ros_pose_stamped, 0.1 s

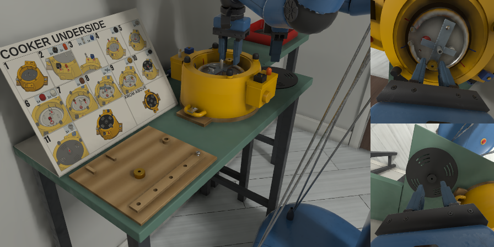R 320 -292 75, 0 0 -100, -34 94 0, 42. L 411 -97 118, 0 0 -100, 100 -4 0, 33. Base. Camera 88 840 520, 38 -75 -54, -89 -45 0
right_pose: {position: {x: 0.3202, y: -0.2920, z: 0.0745}, orientation: {x: -0.172, y: 0.985, z: -0.001, w: 0.001}}
right_gripper: {position: 0.0417}
left_pose: {position: {x: 0.4108, y: -0.0968, z: 0.1178}, orientation: {x: -0.720, y: -0.694, z: 0.000, w: 0.002}}
left_gripper: {position: 0.0331}
base: {forward: 0.0000, left: 0.0000, turn_left: 0.000}

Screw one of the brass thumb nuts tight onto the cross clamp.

right_pose: {position: {x: 0.3201, y: -0.2919, z: 0.0746}, orientation: {x: -0.172, y: 0.985, z: -0.001, w: 0.001}}
left_pose: {position: {x: 0.4107, y: -0.0965, z: 0.1176}, orientation: {x: -0.523, y: -0.852, z: 0.001, w: 0.002}}
base: {forward: 0.0000, left: -0.0001, turn_left: 0.000}
